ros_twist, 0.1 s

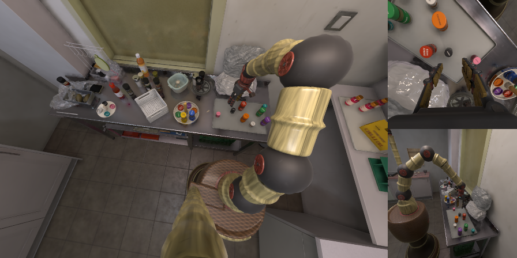R 594 75 153, -1 1 -100, -76 65 1, 54. Base. Camera 32 208 924, 34 10 -93, 27 -96 0

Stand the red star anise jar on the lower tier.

twist: {linear: {x: 0.110, y: -0.197, z: -0.031}, angular: {x: 0.01, y: -0.06, z: -0.31}}
gripper: {position: 0.054}
cmd_vel: {linear: {x: 0.000, y: 0.000}, angular: {z: 0.00}}
